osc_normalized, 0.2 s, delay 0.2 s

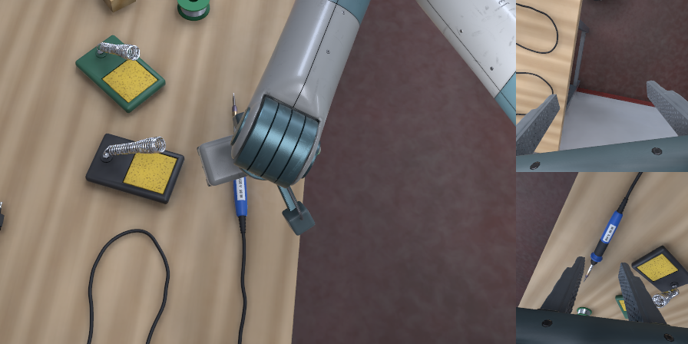R 398 -510 956, -3 -43 -90, 100 7 -6, 50. L 647 -113 1127, 0 0 -100, 0 100 0, 128. Camera 541 -87 1778, -17 -43 -89, -97 25 6

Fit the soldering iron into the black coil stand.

[-0.002, -0.010, -0.034, -0.022, -0.011, -0.073, 0.22, 0.000, 0.000, 0.000, 0.000, 0.000, 0.000, -1.00]
